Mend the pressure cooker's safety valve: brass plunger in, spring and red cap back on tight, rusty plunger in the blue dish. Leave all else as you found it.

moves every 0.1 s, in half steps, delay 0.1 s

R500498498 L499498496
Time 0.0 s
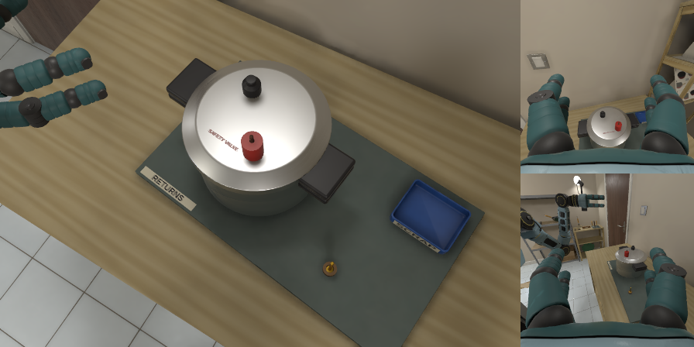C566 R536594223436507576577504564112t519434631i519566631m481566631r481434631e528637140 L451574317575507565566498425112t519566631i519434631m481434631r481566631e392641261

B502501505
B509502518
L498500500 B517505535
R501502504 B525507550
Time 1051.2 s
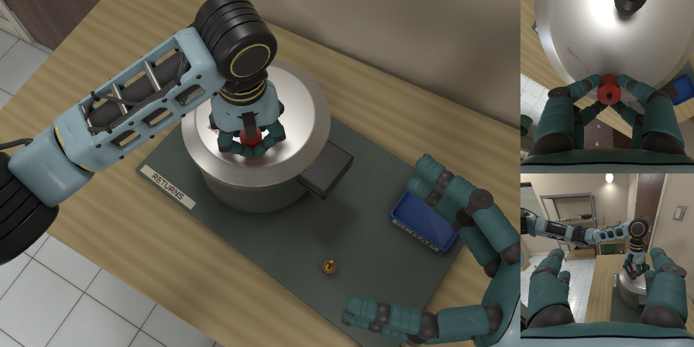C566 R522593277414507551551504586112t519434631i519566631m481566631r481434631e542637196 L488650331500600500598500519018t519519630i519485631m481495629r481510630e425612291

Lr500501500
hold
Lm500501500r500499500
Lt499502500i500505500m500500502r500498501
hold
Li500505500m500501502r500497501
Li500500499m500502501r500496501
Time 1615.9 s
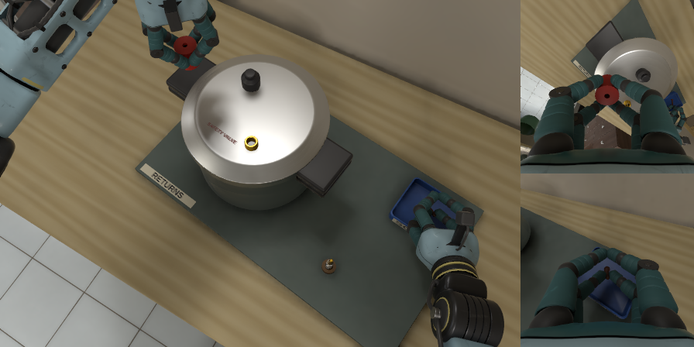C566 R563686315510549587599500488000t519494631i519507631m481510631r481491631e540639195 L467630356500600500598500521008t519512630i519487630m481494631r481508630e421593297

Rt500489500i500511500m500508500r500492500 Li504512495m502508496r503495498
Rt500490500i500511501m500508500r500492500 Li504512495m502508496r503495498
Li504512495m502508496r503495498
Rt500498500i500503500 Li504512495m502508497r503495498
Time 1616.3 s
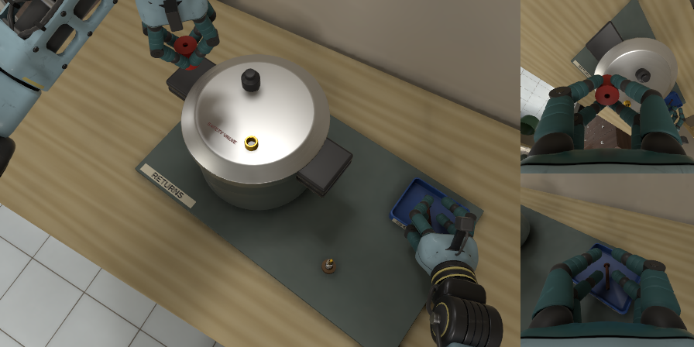C566 R563687315510549587599500488017t519483631i519517631m481517631r481484631e540639195 L467630356500600500598500521008t519512630i519487630m481494631r481508630e421593297

Rm500501500 Li504512495m502508497r503495498
Li504512495m502508496r503495498
Li504512495m502508496r503495498
Li504512495m502508496r503495498
Li504512495m502508496r503495498
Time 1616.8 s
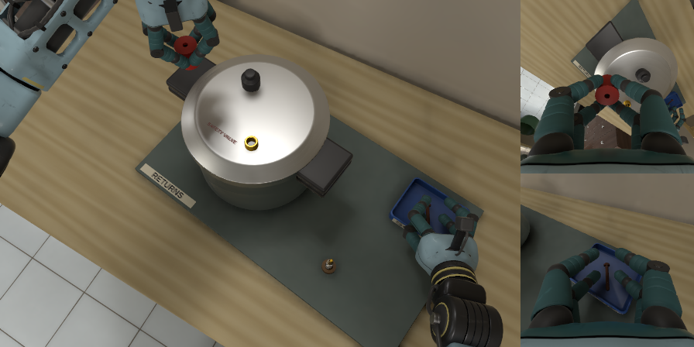C566 R563687315510549587599500488020t519482631i519518631m481518631r481482631e540639195 L467630356500600500598500521008t519512630i519487630m481494631r481508630e421593297

Li504512495m502508496r503495498
Li504512495m502508497r503495498
Li504512495m502508497r503495498
R496492496 Li504512495m502508497r503495498
R497480494 Li504512495m502508496r503495498
R495460487498498500500e504504484 Li504512495m502508496r503495498
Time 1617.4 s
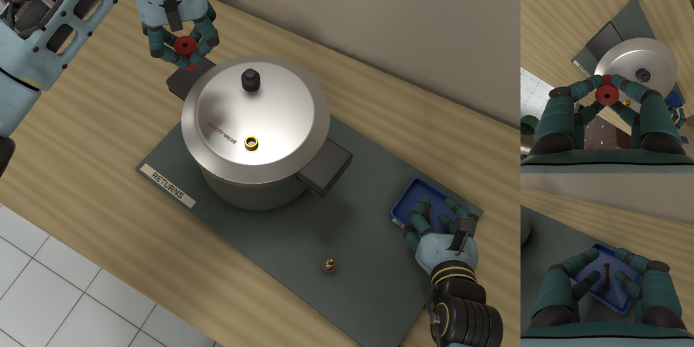C566 R563686314510549587599500488020t519482631i519518631m481518631r481482631e540639194 L467630356500600500598500521008t519512630i519487630m481494631r481508630e421593297

R492434481496494500500e513502473 Li504512495m502508496r503495498
R478416474494490499500 Li504512495m502508496r503495498
R453412465490484499500 Li504512495m502508496r503495498
R426426459488480499500 Li504512495m502508496r503495498
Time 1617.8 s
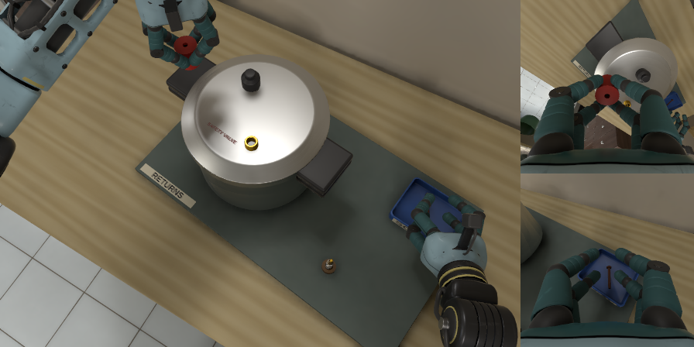C566 R560675311506552585600499493020t519482631i519518631m481518631r481482631e543639188 L467630356500600500598500521008t519512630i519487630m481494631r481508630e421593297

R402450456486478499500 Li504512495m502508497r503495498
R386474457484476500500 Li504512495m502508497r503495498
R375488460484474500500 Li504512495m502508497r503495498
R373496459484474500500 Li504512495m502508496r503495498
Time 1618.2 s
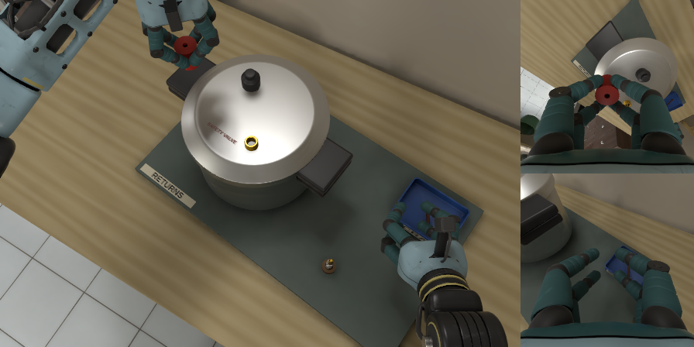C566 R543669304497558581600499505020t519482631i519518631m481518631r481482631e544640183 L467630356500600500598500521008t519512630i519487630m481494631r481508630e421593297

R373500459484474500500 Li504512495m503508496r503495498
R381514462484476500500 Li504512495m503508496r503495498
R401534468486480501500 Li504512495m503508496r503495498
R424550475490484499500 Li504512495m503508496r503495498
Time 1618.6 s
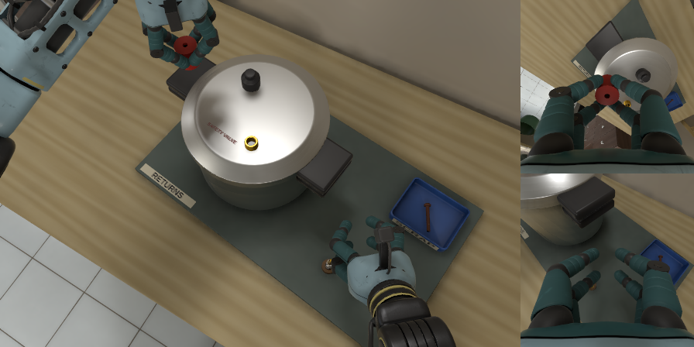C566 R524670299487565575598499518020t519482631i519518631m481518631r481482631e542641181 L467630356500600500598500521008t519512630i519487630m481494631r481508630e422593297

R455554484 Li504512495m503508496r503495498
R479542490 Li504512495m503508496r503495498
R492524495 Li504512495m502508497r503495498
Li504512495m502508497r503495498
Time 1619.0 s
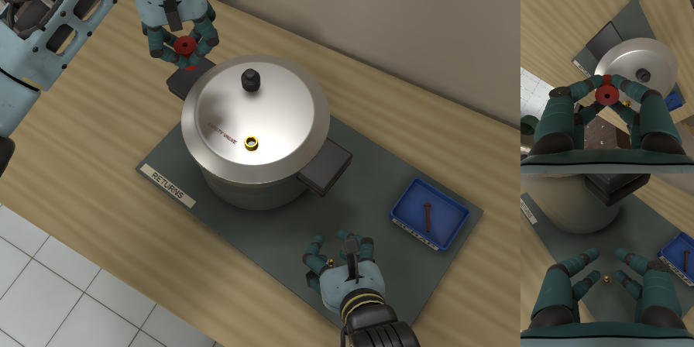C566 R519678297484567573598500522020t519482631i519518631m481518631r481482631e540643181 L467630356500600500598500521008t519512630i519487630m481494631r481508630e422593297

Li504512495m502508497r503495498
R498500498 Li504512495m502508496r503495498
Li504512495m503508496r503495498
R498500498 Li504512495m503508496r503495498
R500510498 Li504512495m503508496r503495498
R500520498 Li504512495m503508496r503495498
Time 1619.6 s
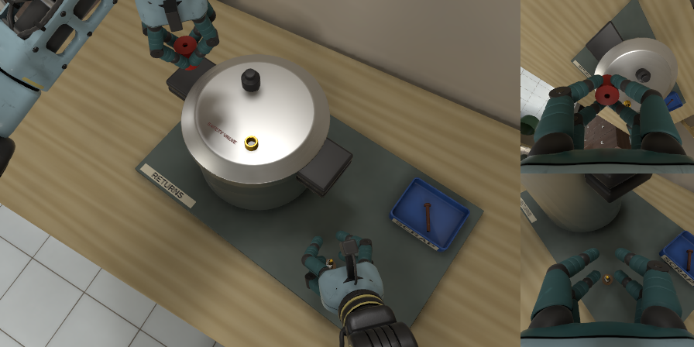C566 R519679297484567573598500522020t519482631i519518631m481518631r481482631e540643181 L467630356500600500598500521008t519512630i519487630m481494631r481508630e421593297

R498528498e488508501 Li504512495m503508496r503495498
R498530498e486508501 Li504512495m503508497r503495498
R498524496 Li504512495m502508497r503495498
Li504512495m502508497r503495498
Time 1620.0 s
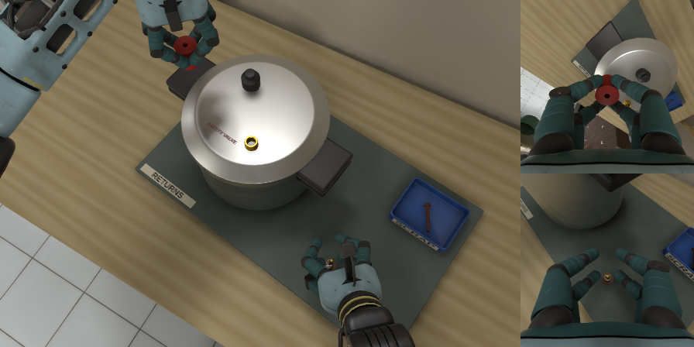C566 R518683297484567572598500522020t519482631i519518631m481518631r481482631e538644181 L467630356500600500598500521008t519512630i519487630m481494631r481508630e421593297

Li504512495m503508496r503495498
R500500498t500504500i500496500m500495500r500504500 Li504512495m503508496r503495498
Li504512495m503508496r503495498
Rt500504500i500496500m500495500 Li504512495m503508496r503495498
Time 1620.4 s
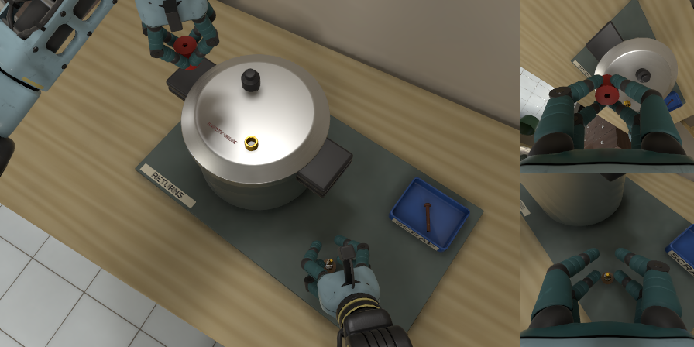C566 R519684296484567573598500522017t519484631i519517631m481516631r481484631e538644180 L467630356500600500598500521008t519512630i519487630m481494631r481508630e421593297

Rt500504500i500496500m500495500r500504500 Li504512495m503508496r503495498
Rt500504500i500496500m500495500r500504500 Li504512495m503508496r503495498
Rt500504500i500496500m500495500 Li504512495m503508496r503495498
Rt500504500i500496500m500495500r500504500 Li504512495m503508497r503495498
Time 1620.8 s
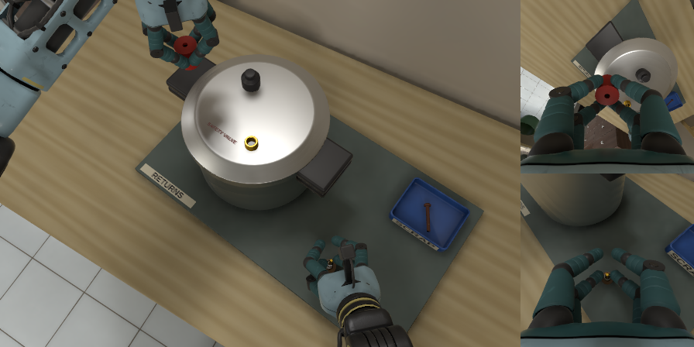C566 R519684297484567573598500522007t519489631i519512631m481510631r481488631e538644180 L467630356500600500598500521008t519512630i519487630m481494631r481508630e421593297

Rt500504500i500496500m500495500r500504500 Li504512495m503508497r503495498
Rt500504500i500496500m500500499r500499500 Li504512495m502508497r503495498
Rt500504500i500496500m500500499 Li504512495m503508496r503495498
Rt500499500i500499500m500497499r500502499 Li504512495m503508496r503495498
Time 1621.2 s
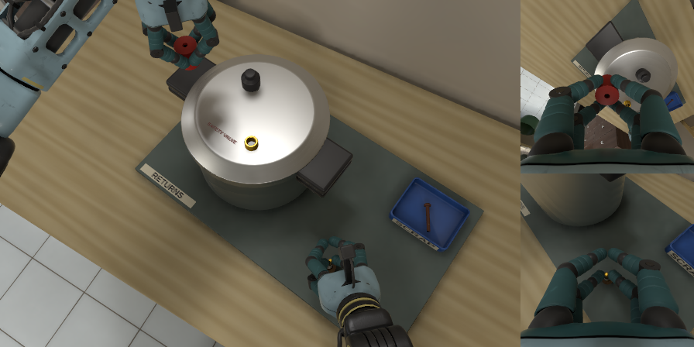C566 R519684297484567573598500522000t519493631i519508631m481509631r481488631e538644180 L467630356500600500598500521008t519512630i519487630m481494631r481508630e421593297

Rt500502499i500495498m500492498r500508498 Li504512495m503508496r503495498
Rt500503498i500495497m500491497r500508497 Li504512495m503508496r503495498
Ri500495497r500508497 Li504512495m503508496r503495498
Rt500502499i500497499m500494498r500506498 Li504512495m503508496r503495498
